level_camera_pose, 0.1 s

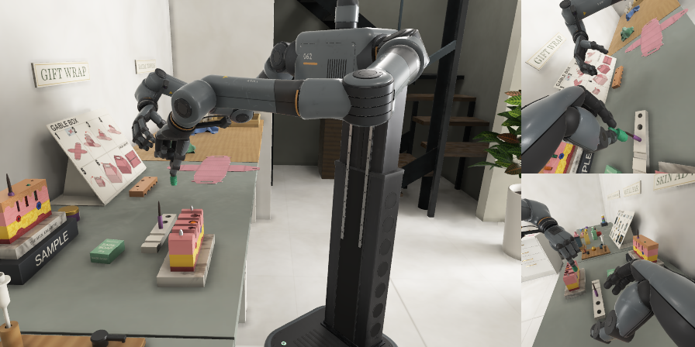R -310 247 1131, 62 69 -37, -51 0 -86, 61, tips 17 8 124, 27 85 125, 6 85 125, -16 86 121. L -220 273 894, -19 98 2, 53 12 -84, 0, tips 16 -38 123, 24 -57 124, 6 -44 68, -13 -41 61. Base. Camera 471, 0 30 95, 100 -1 0
R423562533562569463449500414061t500500500i500500500m500500500r500500500 L445568474481598502553512416000t500500500i500500500m500500500r500500500 B500500500

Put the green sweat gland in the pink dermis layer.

R423562533562570463449500414061m500501500 L453567462482598503553512416000t501495499i500505499m500500501
